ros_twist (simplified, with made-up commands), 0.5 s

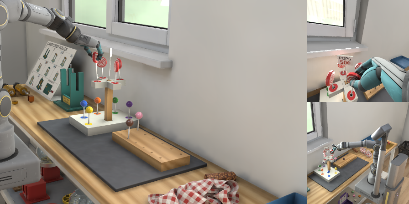R 496 174 317, 47 36 -80, 64 -77 3, 9, tips 13 26 104, 18 47 105, 3 48 105. Base. Camera -175 -1154 546, 56 78 -26, 82 -57 5

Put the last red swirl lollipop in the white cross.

twist: {linear: {x: 0.001, y: -0.001, z: -0.001}, angular: {x: 0.00, y: 0.00, z: -0.02}}
gripper: {position: 0.000}
thumb: {thumb_x: 0.000, thumb_y: 0.000, thumb_z: 0.000}
index: {index_x: 0.000, index_y: 0.000, index_z: 0.000}
middle: {middle_x: 0.000, middle_y: 0.000, middle_z: 0.000}
cmd_vel: {linear: {x: 0.000, y: 0.000}, angular: {z: 0.000}}
